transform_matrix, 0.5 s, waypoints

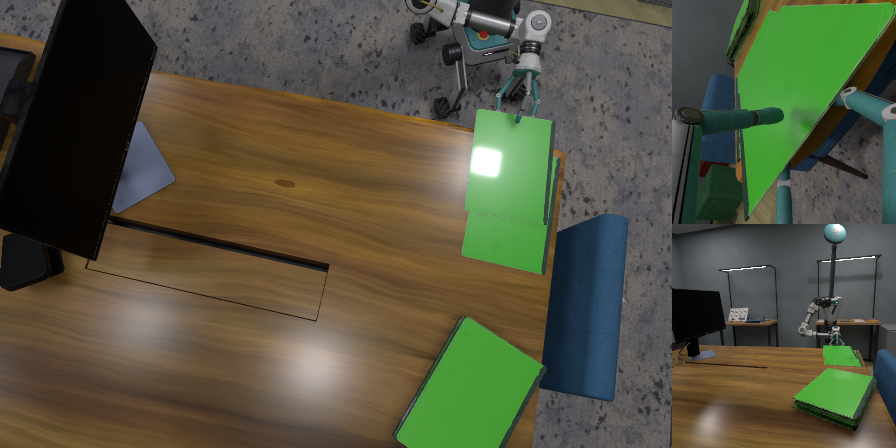R 629 -233 20, 87 -39 -30, -27 12 -95, 44, tips 0 -7 193, 34 20 200, -34 20 199. Base. Camera 1157 -940 1418, -24 6 -97, 24 97 1
matrix: -0.406 -0.272 0.872 0.629 -0.914 0.123 -0.387 -0.233 -0.002 -0.954 -0.299 0.020; gripper: 0.044; thumb: 0.000 -0.007 0.193; index: 0.034 0.020 0.200; middle: -0.034 0.020 0.199
base: 0.000 0.000 0.000

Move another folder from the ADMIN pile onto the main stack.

matrix: -0.408 -0.282 0.868 0.629 -0.913 0.127 -0.388 -0.234 0.000 -0.951 -0.309 0.019; gripper: 0.051; thumb: 0.000 0.021 0.183; index: 0.034 0.020 0.199
